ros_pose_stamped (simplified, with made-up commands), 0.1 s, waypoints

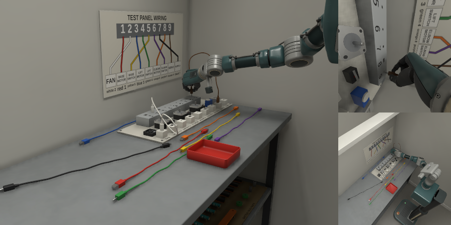R 713 -459 81, 32 -70 -64, 92 40 2, 1, tips 15 36 124, 17 58 125, 6 45 63, -10 43 56, -22 42 51. Base. Camera 13 854 399, 51 -81 -28, -85 -53 1
pose: {position: {x: 0.7131, y: -0.4592, z: 0.0811}, orientation: {x: 0.499, y: 0.755, z: -0.227, w: 0.359}}
gripper: {position: 0.0005}
thumb: {thumb_x: 0.0155, thumb_y: 0.0358, thumb_z: 0.1240}
index: {index_x: 0.0165, index_y: 0.0578, index_z: 0.1251}
middle: {middle_x: 0.0064, middle_y: 0.0448, middle_z: 0.0625}
ring: {ring_x: -0.0101, ring_y: 0.0430, ring_z: 0.0558}
little: {little_x: -0.0221, little_y: 0.0419, little_z: 0.0510}
base: {forward: 0.0000, left: 0.0000, turn_left: 0.000}

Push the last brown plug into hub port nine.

pose: {position: {x: 0.7140, y: -0.4583, z: 0.0736}, orientation: {x: 0.499, y: 0.756, z: -0.226, w: 0.359}}
gripper: {position: 0.0000}
thumb: {thumb_x: 0.0166, thumb_y: 0.0467, thumb_z: 0.1204}
index: {index_x: 0.0181, index_y: 0.0463, index_z: 0.1211}
ring: {ring_x: -0.0106, ring_y: 0.0425, ring_z: 0.0559}
little: {little_x: -0.0216, little_y: 0.0415, little_z: 0.0514}
base: {forward: -0.0004, left: 0.0002, turn_left: 0.000}
